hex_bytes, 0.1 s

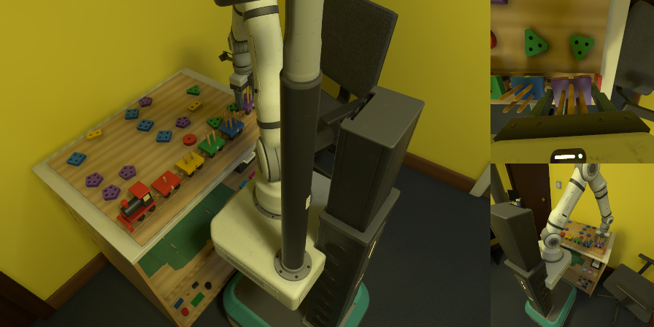R -60 755 989, 0 100 0, 56 0 83, 73. Base. Camera 1620, -6 74 67, 100 9 0

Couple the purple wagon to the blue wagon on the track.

7DC7FB83D7F88058416BA800800800
